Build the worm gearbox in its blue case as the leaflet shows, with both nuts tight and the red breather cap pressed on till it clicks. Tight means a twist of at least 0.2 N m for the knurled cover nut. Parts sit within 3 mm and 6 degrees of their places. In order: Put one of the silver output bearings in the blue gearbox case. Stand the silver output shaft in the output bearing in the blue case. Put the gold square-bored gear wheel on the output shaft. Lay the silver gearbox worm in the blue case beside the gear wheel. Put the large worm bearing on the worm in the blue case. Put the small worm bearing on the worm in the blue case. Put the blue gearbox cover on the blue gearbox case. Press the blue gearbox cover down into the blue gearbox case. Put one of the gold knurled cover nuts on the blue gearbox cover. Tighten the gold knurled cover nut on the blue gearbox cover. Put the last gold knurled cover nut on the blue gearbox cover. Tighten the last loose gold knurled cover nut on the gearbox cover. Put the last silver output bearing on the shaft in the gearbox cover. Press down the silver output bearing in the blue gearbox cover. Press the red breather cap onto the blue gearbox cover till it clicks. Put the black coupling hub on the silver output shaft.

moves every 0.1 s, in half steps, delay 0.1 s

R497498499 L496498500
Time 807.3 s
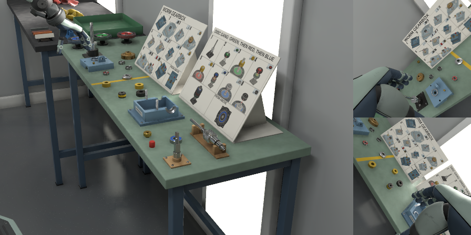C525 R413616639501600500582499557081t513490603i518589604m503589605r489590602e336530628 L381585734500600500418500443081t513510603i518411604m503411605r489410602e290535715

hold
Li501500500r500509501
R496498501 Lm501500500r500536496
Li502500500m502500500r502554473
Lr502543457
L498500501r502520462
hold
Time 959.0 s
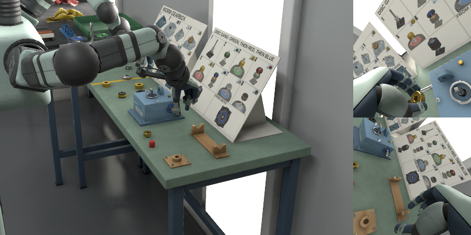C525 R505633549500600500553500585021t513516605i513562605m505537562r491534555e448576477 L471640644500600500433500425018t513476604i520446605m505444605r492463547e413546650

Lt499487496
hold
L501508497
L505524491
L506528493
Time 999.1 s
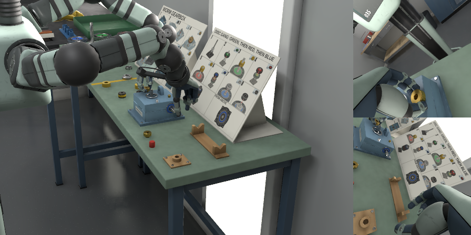C525 R505633549500600500553500585021t513516605i513562605m505537562r491534555e448576477 L473654644500600500572500570020t514477604i520444605m505445605r491464547e428571658

L496500501500526500500t500500499i500499500
L494500502500498500500t499500500i500499500m500499500
L496500501500466500500t500501500i500498500m500498500
L496498501500438500500t500503500i500497500m500496500
L496498501500420500500t500503500i500498500
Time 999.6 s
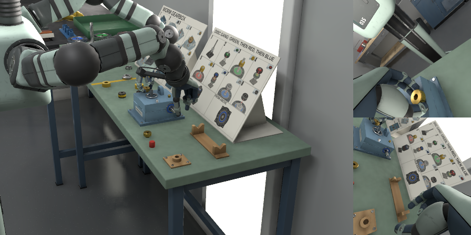C525 R505633549500600500553500585021t513516605i513562605m505537562r491534555e448576477 L473654644500600500562500579025t514479604i520441605m505442605r491464547e427571662

L496498501499410498500e449490578
L496498501499408498500t499501500r500501504
L496498501500408500500t499501500
L497496499500408500500r500501504
L499498498499408498500t499501500r500501504
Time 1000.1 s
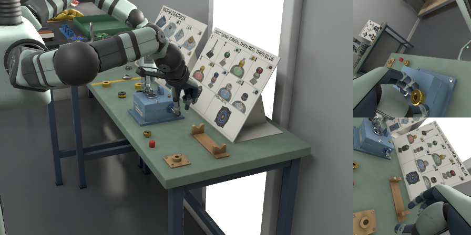C525 R504633549500600500553500585021t513516605i513562605m505537562r491534555e448576477 L473654644499600501480499598029t514482604i520440605m505440605r491465551e411567680

L500498500499406498500r500501504e448500544
L498498501498406501500
L499498503500408500500
L498500501499408498500r500500501
L497498499499408498500
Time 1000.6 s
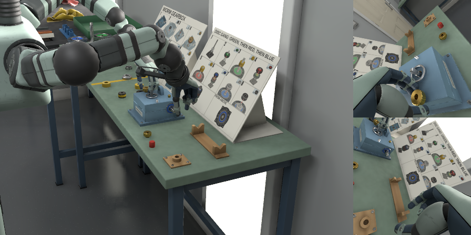C525 R504633549500600500553500585021t513516605i513562605m505537562r491534555e448576477 L473654644500600500412500548030t513482604i520440605m505440605r491466555e402565687

L499498498500418500500t500496500i500504500m500504500
L500498500500434500500t500495500i500505500m500505500
L500500500500456500500i500505500m500505500
L498500501500474500500t499496500i500504500m500504500e519496482
L497498503500486500500t500496499i500501499m500502499
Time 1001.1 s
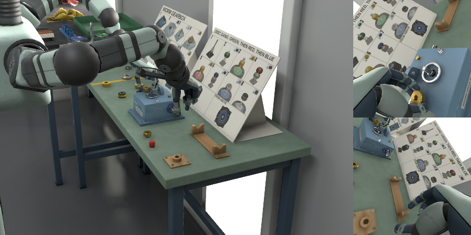C525 R505633549500600500553500585021t513516605i513562605m505537562r491534555e448576477 L473653644500600500400500497022t513479605i520445605m505444606r491466555e407560679

Lt501489497i499503499m500504498r500500498
Lt502483495i499507498m500507497
Lr500500497
Lt501484495i499509497m500508497
L498498501500508500500t502478492i498512496m500511495r500500498
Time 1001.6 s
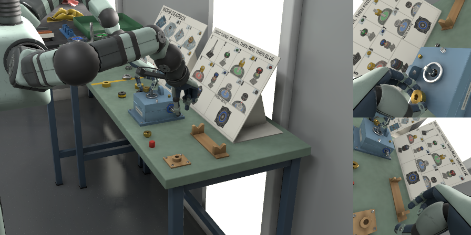C525 R504633549500600500553500585021t513516605i513562605m505537562r491534555e448576477 L473653644500600500400500494019t513477604i520446605m505445605r491466552e408560678

L498498501501518497500t502476491r500500498
L498498501499528498500i498512496m500511495r500500498
L498498501500534500500r500500498
L498498501500538500500
L498498501500538500500t502476491m499511496r500499498
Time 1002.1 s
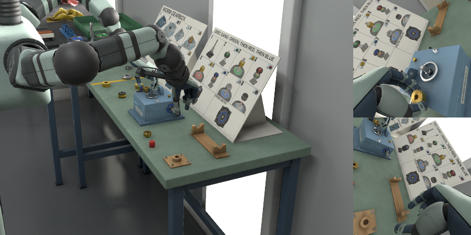C525 R504633549500600500553500585021t513516605i513562605m505537562r491534555e448576477 L473654644500600500402500520018t514476604i520446605m506446605r491466550e404563683

L498498501499536498500
L498498501499536498500
L498498501500538500500r500499498
L498498501500538500500
L498498501500536500500
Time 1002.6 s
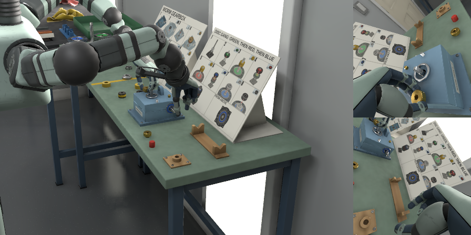C525 R504633549500600500553500585021t513516605i513562605m505537562r491534555e448576477 L473654644500600500415500553018t514477604i520446605m505446605r491464547e402565687

L498498501500536500500
L498498501500538500500e507512502
L498498501500538500500
L496498501500536500500t499476491
L496498500499536498500
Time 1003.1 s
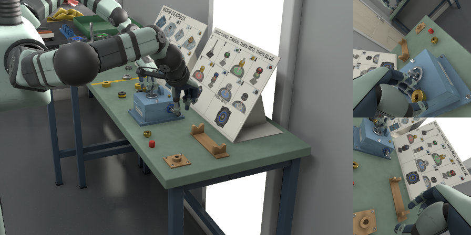C525 R505633549500600500553500585021t513516605i513562605m505537562r491534555e448576477 L473654644500600500438500579018t515476604i520446605m505447605r491464547e404567686

L496498500500536500500
L496498501500538500500
L496498501500538500500
L496498500500538500500
L496498500500538500500t496476491i498514496
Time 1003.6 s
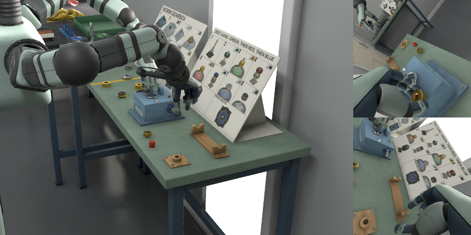C525 R505633549500600500553500585021t513516605i513562605m505537562r491534555e448576477 L473654644500600500469500595018t517476604i520445605m504447605r491464547e409568683

L496498500500536500500
L496498501500530500500
L498498501500522500500
L498498501500516500500t494477491i498512496
L498498501500494500500
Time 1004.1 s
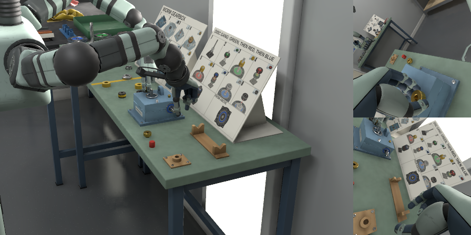C525 R504633549500600500553500585021t513516605i513562605m505537562r491534555e448576477 L473654644500600500493500600017t518475604i520446605m504446605r491464547e413568679

Lt492477491
hold
hold
hold
L498498501499490498500t496487496i499507498m501506498
L498498501501478497500t499499500i500501500m500501500
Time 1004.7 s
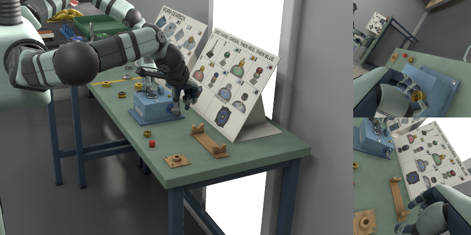C525 R504633549500600500553500585021t513516605i513562605m505537562r491534555e448576477 L473654644500600500486500599017t517476604i520446605m504446605r491464547e411568680

L499498503502472499500t500501500i500499500m500499500
L499498503500474500500
L498498501500482500500i500499500m500499500
L498498501500490500500t500500499
Lt500504500i499496500m499496500
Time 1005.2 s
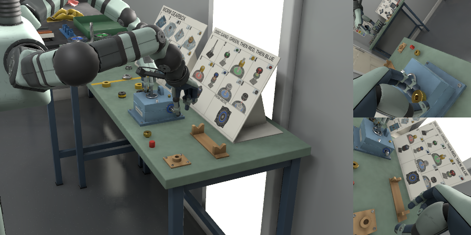C525 R504633549500600500553500585021t513516605i513562605m505537562r491534555e448576477 L473653644500600500466500594022t517478605i520444606m504444606r491464547e408567683

Lt498507500i499493500m500494500r500501504
L496500501t497506500i500494499r500502505
L496500501t497503500i500497500m501497500r500502506
Lt498500500r500501505
Li500501500
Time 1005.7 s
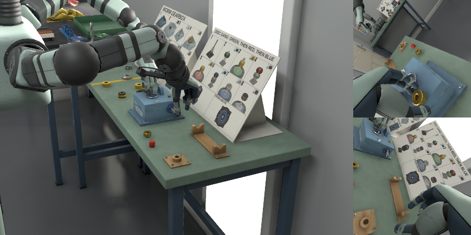C525 R505633549500600500553500585021t513516605i513562605m505537562r491534555e448576477 L473653644500600500466500594034t514484604i520437605m504438606r491466552e408567683

Lt499499500i500501500r500500502
hold
hold
L497500499
hold
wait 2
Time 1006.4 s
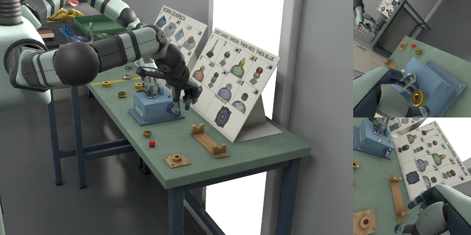C525 R505633549500600500553500585021t513516605i513562605m505537562r491534555e448576477 L473654644500600500466500594033t513483604i520438606m505438606r491467555e408567683

L496498501500460500500
L496498501500420500500
L496498500500404500500
L496498500500404500500e483492507
L498498501499404498500
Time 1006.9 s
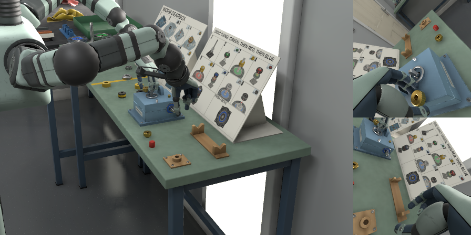C525 R504633549500600500553500585021t513516605i513562605m505537562r491534555e448576477 L473654644499600500416499554033t513483604i520438606m505438606r491467555e402565686

L500500500499404498500
L502500499500404500500m500499500
L500500500500410500500
L497496499501442497500
L497496499
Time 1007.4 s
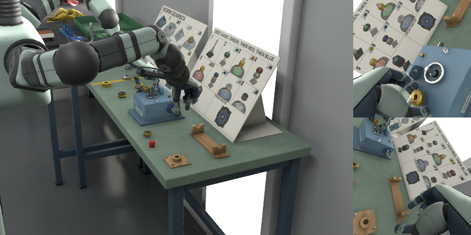C525 R505633549500600500553500585021t513516605i513562605m505537562r491534555e448576477 L473653644501600501402501479033t513483604i520438606m505438606r491467555e411558672

L497500503500496500500
hold
Lt500499500i500502500m500502500
Lt500497499m500502499
L498498501499500503500t500491499i500505499m500505499r500500499
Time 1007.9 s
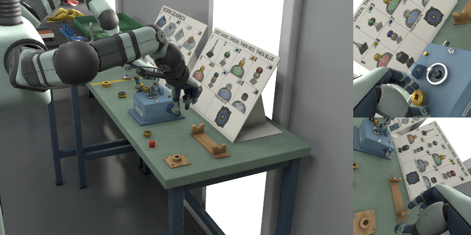C525 R504633549500600500553500585021t513516605i513562605m505537562r491534555e448576477 L473654644500600501403501477031t513483604i520439606m505439605r491467555e411558672

L497498503t500498500i500502500m500502500r500500501
Lt500497501i500504500m500504500
Lt500503500i500504500m500504500r500500501
Lt500503500i500505500m500505500
Li500501500m500504500
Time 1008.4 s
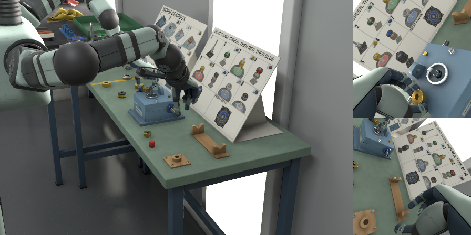C525 R504633549500600500553500585021t513516605i513562605m505537562r491534555e448576477 L473653644499600500403499477024t513481604i520444606m505445605r491467556e411558672

Lt500499500i500501500
Lt501487497i499506498m500504498r500500499
Lt502475492i498512496m500509495r500500497
Lt503468487i498517494m500514493
Lt503471488i498517494
L497498499499508498500t503470487i498518493m499514493r500500498
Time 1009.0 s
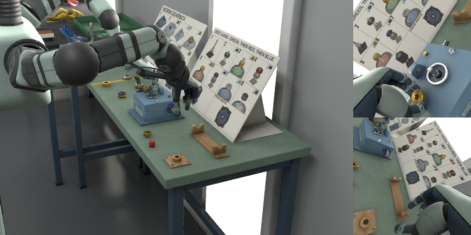C525 R504633549500600500553500585021t513516605i513562605m505537562r491534555e448576477 L473654644499600500403499477018t513477604i520446605m505447604r491467553e411558672

L497498499499518498500r500500498
L497498499499524498500t504470487r500500498
L497498499500524500500r500500498
L497498499500524500500
L497498499500524500500t502471487r500499498
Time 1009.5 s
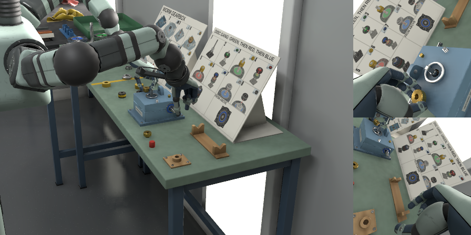C525 R504633549500600500553500585021t513516605i513562605m505537562r491534555e448576477 L473654644500600500400500494016t515476604i522447605m504448604r491466550e407559678

L497498497500524500500
L497498497499524498500
L497498497499524498500t498471487m501513494r500499498
L496498495500524500500e490514519
L496498495500518500500
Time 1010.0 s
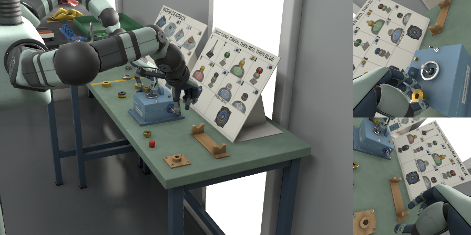C525 R504633549500600500553500585021t513516605i513562605m505537562r491534555e448576477 L473654645501600500401500516016t518476604i522446605m504449604r491465548e404562683

L496498495498512501500
L495498493498510501500
L495498493498510501500t495471487m500511494r500499500
L495498493498510501500
L495498493500510500500
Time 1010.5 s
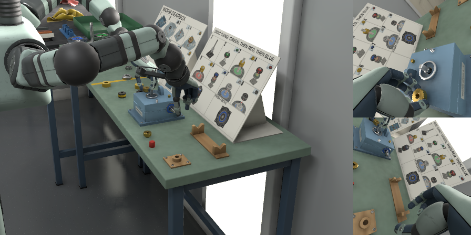C525 R505633549500600500553500585021t513516605i513562605m505537562r491534555e448576477 L473654645500600500403500525016t518476604i522446605m503450604r491464547e403563684

L496498495500510500500t494471487m501511494
L496498495498510501500
L496498495498508501500
L496498495500508500500t493471487i496518493
L496498495500510500500
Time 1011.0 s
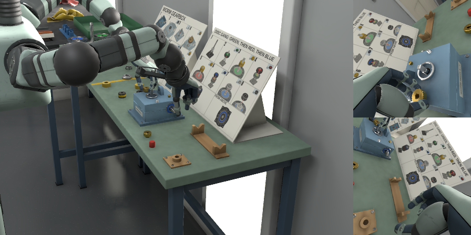C525 R504633549500600500553500585021t513516605i513562605m505537562r491534555e448576477 L473654645501600500405501532016t518476604i522446605m503450604r491464547e402564685

L496498495500512500500t492471487
L497498499500498500500
hold
Lt491471487m502512494
hold
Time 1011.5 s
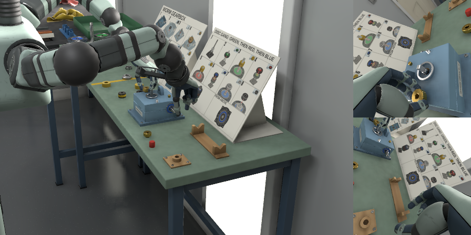C525 R504633549500600500553500585021t513516605i513562605m505537562r491534555e448576477 L473654644501600500405501533016t517476604i521446605m503449604r491464547e402564685

hold
L496498495498490501500t496478492i497514495m500509496
L494496491499476503500t506494499i498505499m499503499
L490496491499468503500t512511504i500498500m499497500
L490496491498466501500t512511504i500497501m500496501
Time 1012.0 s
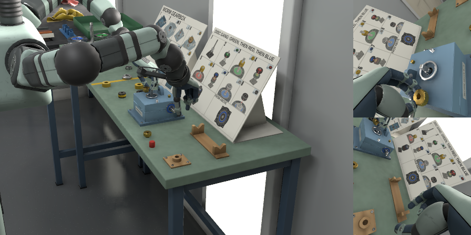C525 R505633549500600500553500585021t513516605i513562605m505537562r491534555e448576477 L474653645500600500402500521005t502467600i521448605m505452604r491464547e404562683

L490498491498472501500t512510503i500497500m499496501
L495498493500482500500t508504501i500498500
L499500496500490500500t508503500i500497500m499497500
Lt506506500i500494500m500492500r500501502
Lt504507501i499495500m501490500r500501504
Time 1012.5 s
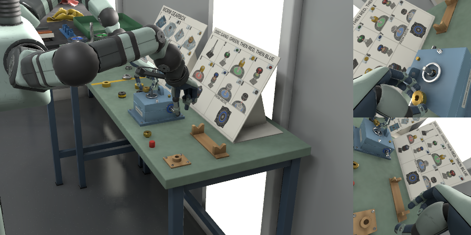C525 R504633549500600500553500585021t513516605i513562605m505537562r491534555e448576477 L473653644500600499400500503024t514480604i521442605m504445605r491464547e406560679

Lt499504501m501494500r500501504
Lt497500501m501498500r500501505
Lt496498500r500501504
L496494501r500501504
L496468501
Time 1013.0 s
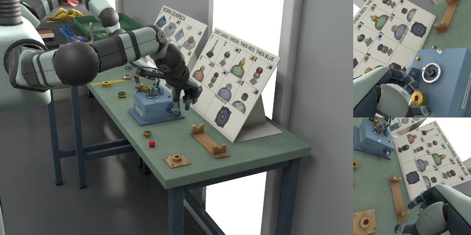C525 R504633549500600500553500585021t513516605i513562605m505537562r491534555e448576477 L473653644500600499400500503034t513484605i520438605m505437605r491466554e406560679

L496442495t500502500i500498500m500499500
L498444467500502500500i500497500m500498500
L501464435501504502500t500502500
L504484412501504502500e539484442
L506494401500504500500e547492434
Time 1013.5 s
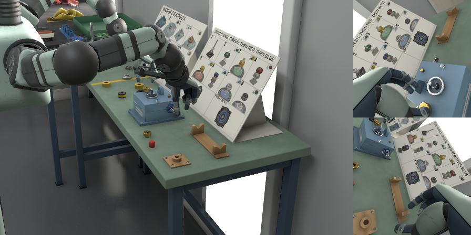C525 R504633549500600500553500585021t513516605i513562605m505537562r491534555e448576477 L473642634500600500400500505037t513485604i520436605m505436605r491466556e407552670

L506500399500506500500e547494428
L504500400500506500500e546496424
L502508400500506500500e545504422
L501522405e545514422
L503546419500504500500
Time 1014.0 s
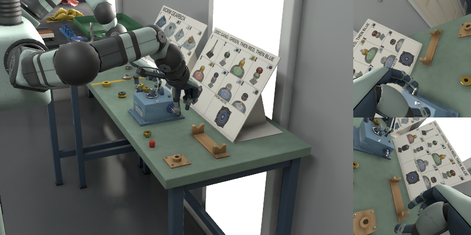C525 R504633549500600500553500585021t513516605i513562605m505537562r491534555e448576477 L476644607499600500400499510038t513486604i520435605m505435605r491466556e419552650

L502564435499504498500
L502564450499504498500
L499552464
L497528482
L496508495
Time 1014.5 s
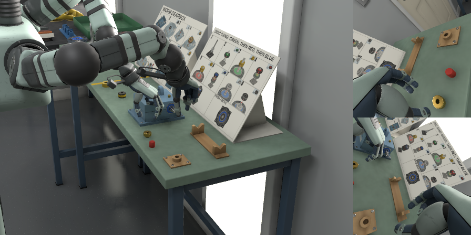C525 R505633549500600500553500585021t513516605i513562605m505537562r491534555e448576477 L477659592499600500401499512038t513486604i520435605m505435605r491466556e428561638

hold
hold
hold
hold
L496522501
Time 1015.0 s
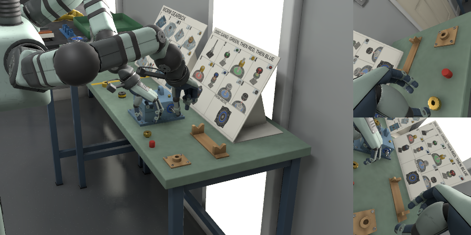C525 R505633549500600500553500585021t513516605i513562605m505537562r491534555e448576477 L477659592500600500401500512038t513486604i520435605m505435605r491466556e428561637

L496544500
L496546500
L496538501
L496532501
L497526499e514532508
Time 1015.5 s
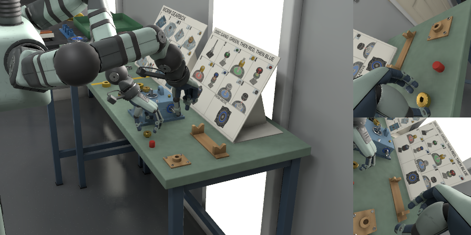C525 R505633549500600500553500585021t513516605i513562605m505537562r491534555e448576477 L476670592500600500401500512038t513486604i520435605m505435605r491466556e432569635

L498514501e511526511
hold
hold
Lt500498500i499502500m500501500
Lt500494500i499506500m500505500
Lt500491500i500509500m500508500
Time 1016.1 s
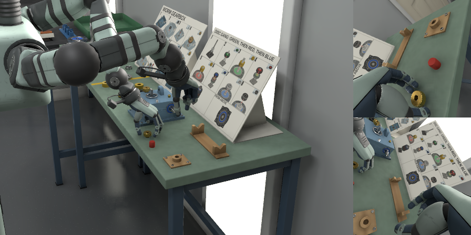C525 R504633549500600500553500585021t513516605i513562605m505537562r491534555e448576477 L476672591500600500401500512036t513485604i520436605m505436605r491466556e433572637

Lt500489500i500510500m500510500
Lt500496500i500505500m500505500
Lt500501500m501500500
Lt500495498i499503499m500502499r500500499
Lt501489497i499505498m500504498r500500497
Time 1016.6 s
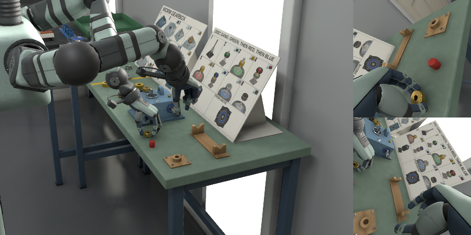C525 R505633549500600500553500585021t513516605i513562605m505537562r491534555e448576477 L476672591500600500401500512022t513479605i520444606m505443605r491466556e433572637

Lt501485496i499507498m500506498
Lm500506498
Lm500507498r500500498
Li499507498r500500498
Lr500500498
L496494501r500500498
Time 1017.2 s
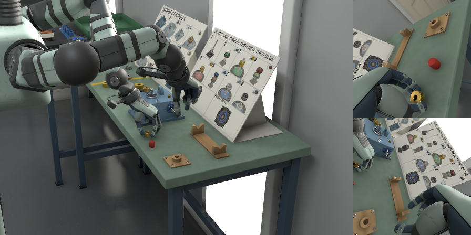C525 R505633549500600500553500585021t513516605i513562605m505537562r491534555e448576477 L476672591500600500401500512019t513476604i520446605m505444605r491466551e433572637

L496466501
L499436503500498500500r500499498
L500424511500490500500
L500424522500480500500
L503430531500470500500r500499498
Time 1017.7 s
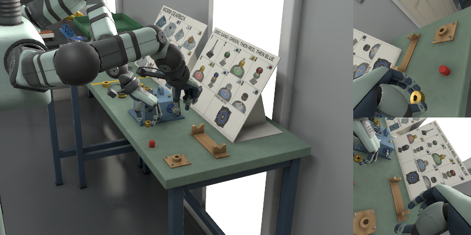C525 R504633549500600500553500585021t513516605i513562605m505537562r491534555e448576477 L477659593500600500400500507019t513476604i520446605m506444605r491465549e428561639

L506436536500466500500
L507442540500464500500
L508448542500464500500
L506462538500464500500
L506478536500464500500
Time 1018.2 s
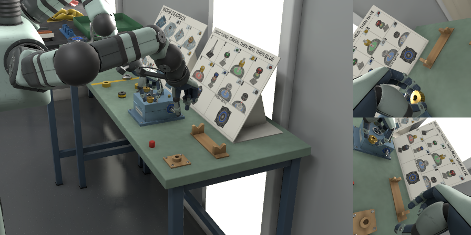C525 R505633549500600500553500585021t513516605i513562605m505537562r491534555e448576477 L479643603500600500403500475019t513476604i520446605m506444605r491464547e422553639

L507488534500464500500
L507492534500466500500
L506496536502466499500
L505500539502464499500e512516491
L506500538500464500500
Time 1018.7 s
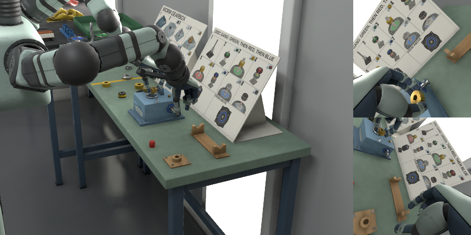C525 R505633549500600500553500585021t513516605i513562605m505537562r491534555e448576477 L481641613500600500417500445019t513476604i520446605m506444605r491464547e423554636

L506500536500466500500
L503508529500474500500
L501516519500482500500
L500512511502490499500
hold
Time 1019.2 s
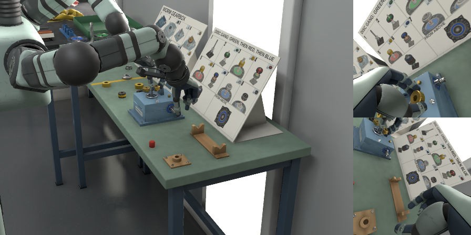C525 R505633549500600500553500585021t513516605i513562605m505537562r491534555e448576477 L483643620500600500433500426019t513476604i520446605m506444605r491464547e426558634

hold
hold
L498518501
L498536501498500501500
L498532501
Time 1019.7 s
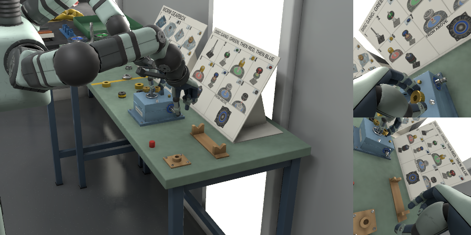C525 R504633549500600500553500585021t513516605i513562605m505537562r491534555e448576477 L483646620500600500433500426019t513476604i520446605m506444605r491464547e427560634

L499516503
L496510501499500498500
L496508500
L496508501
L498508501
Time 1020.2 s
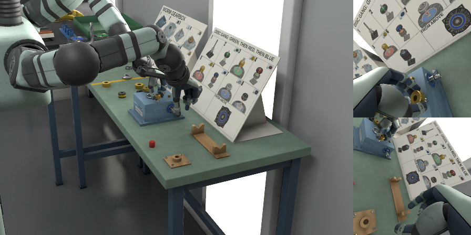C525 R504633549500600500553500585021t513516605i513562605m505537562r491534555e448576477 L483651620500600500433500425019t513476604i520446605m506444605r491464547e429562634

hold
hold
Lt502487496i499505499m499507497r500499500
hold
L496500500500504500500t502486496i499506498m499508497
L496500501500524500500t502485496i499507498
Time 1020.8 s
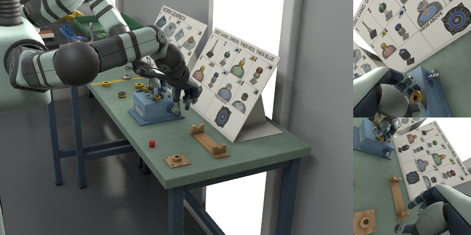C525 R504633549500600500553500585021t513516605i513562605m505537562r491534555e448576477 L483652620500600500433500426019t513476604i520445605m505444605r491464547e429562634

L496498501500546500500i499508498m500509497
L496498501500570500500
L497500503500588500500
L497498503500594500500
L499498503500596500500e469512607
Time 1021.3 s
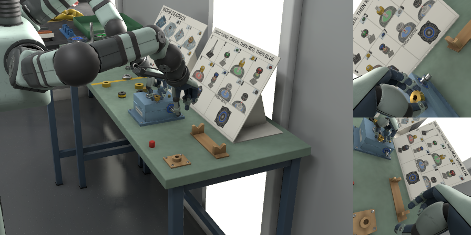C525 R504633549500600500553500585021t513516605i513562605m505537562r491534555e448576477 L483652620499600500403500475018t515476604i520446605m504445605r491464547e423558652

L498498501499596498500t499485495i499507498
L499498503497596499500
L499498503500596500500
L499498503500598500500
L501498502499598498500t498484495i499506498m500507497
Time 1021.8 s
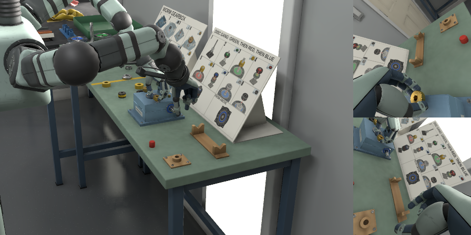C525 R504633549500600500553500585021t513516605i513562605m505537562r491534555e448576477 L483652620499600501420499560018t515476604i520447605m504445605r491464547e417564670

L501498502499596498500
L501498502500596500500
L501498502501596502500
L500498500500596500500
L498498501500596500500t497484495
